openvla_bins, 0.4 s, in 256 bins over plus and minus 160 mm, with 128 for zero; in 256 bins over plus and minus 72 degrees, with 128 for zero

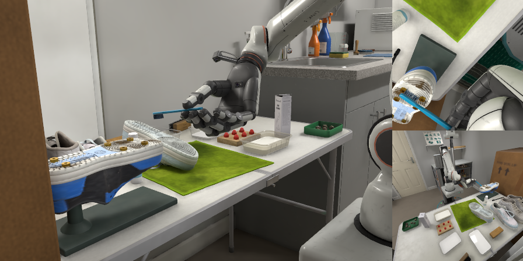R -10 -42 804, -70 16 -69, 11 99 12, 0, tips 22 54 176, 31 74 178, 6 75 177, -18 73 172, -39 74 155. Base. Camera 1072, -3 -97 -24

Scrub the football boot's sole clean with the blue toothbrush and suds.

172 104 196 118 155 117 0 128 128 128 128 128 128 128 128 128 128 128 128 128 128 128 128 128 128
